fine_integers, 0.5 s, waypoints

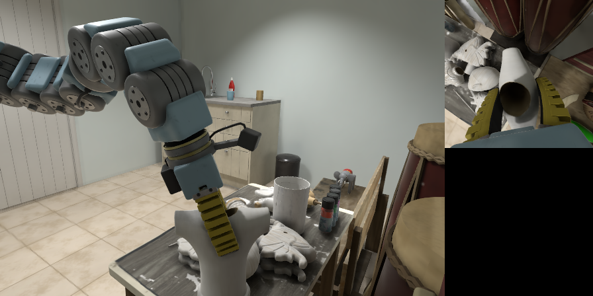R 730 -16 921, 31 17 -94, 48 -88 0, 63. Base. Camera 854 -352 1150, -35 90 -26, 93 36 2
72963,-1581,92067,-29124,-7454,-5314,6259,0,0,0

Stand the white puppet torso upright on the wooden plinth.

75690,812,103570,-30449,-2887,-5498,5354,0,-6,-3
